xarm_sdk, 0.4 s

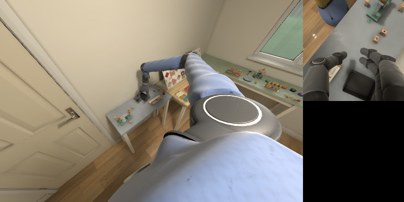R 723 -505 87, -18 37 -91, 85 53 5, 36, tips 0 -30 177, 15 28 178, -15 29 178. Base. Head -43 49. Camera 114 -63 936, 48 -45 -76, -68 -73 0
arm.set_servo_cartesian([723.4, -504.9, 87.5, 177.1, -24.3, 123.2])
arm.set_gripper_position(200)
arm.move_thumb(0.0, -30.0, 176.5)
arm.move_index(15.2, 28.3, 178.5)
arm.move_middle(-15.2, 28.5, 178.3)
base.move(0.0, 0.0, 0.0)
head.move(-43.2, 48.8)

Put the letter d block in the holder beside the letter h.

arm.set_servo_cartesian([730.3, -483.0, 87.3, 175.3, -28.4, 107.1])
arm.move_thumb(0.0, -29.9, 176.5)
arm.move_index(15.2, 28.4, 178.4)
arm.move_middle(-15.2, 28.2, 178.4)
head.move(-43.1, 48.8)
